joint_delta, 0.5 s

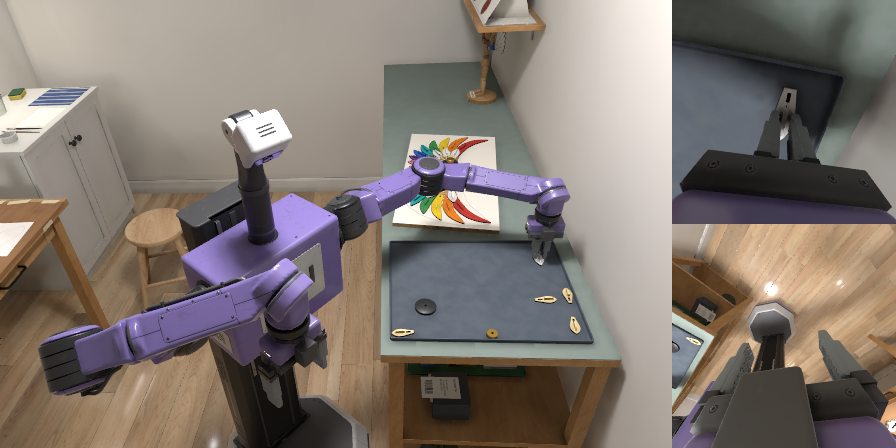R joints 152 51 65 112 -3 -125 100, 376 -196 1151, 0 0 -100, 0 -100 0, 94. L joints 110 86 64 62 62 103 72, 407 702 873, 0 0 -100, 77 63 0, 16. Torso joints 689. Base. Camera 853 -524 1893, -59 55 -59, 72 70 -6

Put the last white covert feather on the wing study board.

R499498500499500500500500 L493499496499512487505500 B500500500
